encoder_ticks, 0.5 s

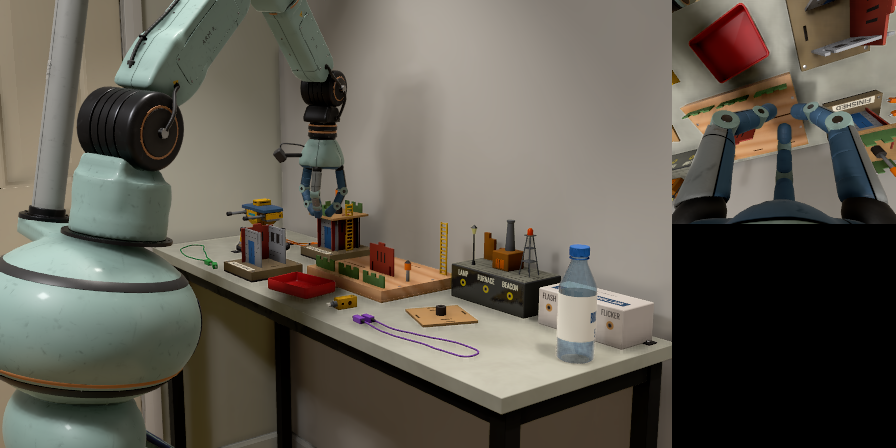R joints -25 29 96 -3 46 -17, 442 225 829, -3 2 -100, 72 69 -1, 19, tips 0 -18 146, 15 9 147, -15 9 147. Torso joints 189. Camera -487 -1235 1121, 54 82 -18, 83 -55 -1
1764,2384,3144,2009,2569,1856,19,0,-18,146,15,9,147,-15,9,147,189

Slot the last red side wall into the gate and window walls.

1846,2394,3129,2010,2557,2017,20,0,-18,146,15,9,146,-15,9,146,189
